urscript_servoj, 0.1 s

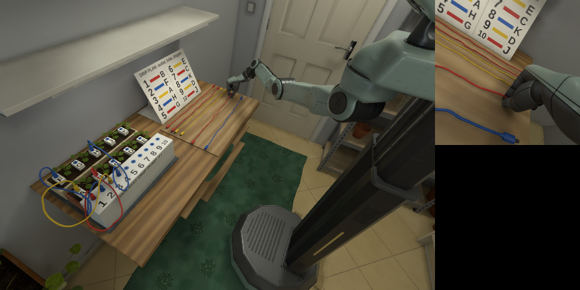R joints 50 59 29 34 -69 -54, 658 -491 827, 0 13 -99, 100 0 0, 0, tips 18 51 149, 22 63 151, 8 54 75, -14 52 68. Torso joints 570. Base. Camera 220 675 1613, 27 -64 -72, -88 -47 9
servoj([0.8701, 1.0235, 0.4989, 0.5953, -1.2126, -0.9507])
rq_move(255)
set_thumb([0.018, 0.051, 0.149])
set_index([0.022, 0.063, 0.151])
set_middle([0.008, 0.054, 0.075])
set_ring([-0.014, 0.052, 0.068])
set_torso([0.570])
set_base([0.000, 0.000, 0.0000])

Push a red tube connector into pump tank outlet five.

servoj([0.8723, 1.0538, 0.4381, 0.5813, -1.1665, -0.9844])
set_thumb([0.021, 0.063, 0.144])
set_index([0.025, 0.049, 0.145])
set_middle([0.008, 0.054, 0.077])
set_ring([-0.014, 0.051, 0.069])
set_base([0.000, 0.000, -0.0002])
